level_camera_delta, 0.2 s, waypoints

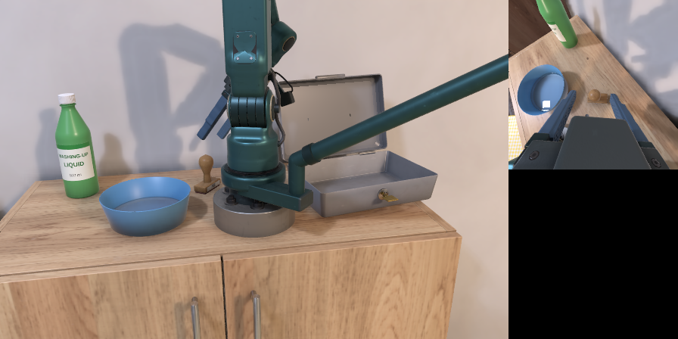R -89 236 873, -59 80 9, 45 23 86, 64. Camera 360, -1 34 94, 100 3 0

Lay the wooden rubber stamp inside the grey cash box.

R500508499498499499501
